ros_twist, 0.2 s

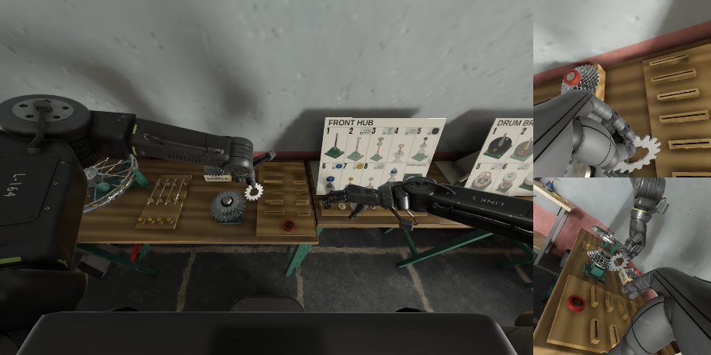R 392 -224 978, 0 42 -91, 34 85 40, 81, tips 13 -11 103, 20 89 104, 5 90 105, -8 34 56, -18 33 50. L 474 46 994, -18 -29 -94, -85 -44 29, 0, tips 12 -34 104, 20 -44 105, 5 -44 105, -8 -35 47, -18 -35 43. Base. Head 0 52. Camera 129 -2 1475, 61 0 -79, 0 -100 0

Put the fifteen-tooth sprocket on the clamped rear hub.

right_twist: {linear: {x: 0.000, y: 0.000, z: 0.000}, angular: {x: 0.00, y: 0.00, z: 0.00}}
right_gripper: {position: 0.081}
right_thumb: {thumb_x: 0.000, thumb_y: 0.000, thumb_z: 0.000}
right_index: {index_x: 0.000, index_y: 0.000, index_z: 0.000}
right_middle: {middle_x: 0.000, middle_y: 0.000, middle_z: 0.000}
right_ring: {ring_x: 0.000, ring_y: 0.000, ring_z: 0.000}
right_little: {little_x: 0.000, little_y: 0.000, little_z: 0.000}
left_twist: {linear: {x: -0.006, y: 0.072, z: 0.021}, angular: {x: -0.62, y: 0.29, z: 0.73}}
left_gripper: {position: 0.000}
left_thumb: {thumb_x: 0.000, thumb_y: 0.000, thumb_z: 0.000}
left_index: {index_x: 0.000, index_y: 0.000, index_z: 0.000}
left_middle: {middle_x: 0.000, middle_y: 0.000, middle_z: 0.000}
left_ring: {ring_x: 0.000, ring_y: 0.000, ring_z: 0.000}
left_little: {little_x: 0.000, little_y: 0.000, little_z: 0.000}
cmd_vel: {linear: {x: 0.000, y: 0.000}, angular: {z: 0.00}}
head: {pan: 0.00, tilt: 0.00}
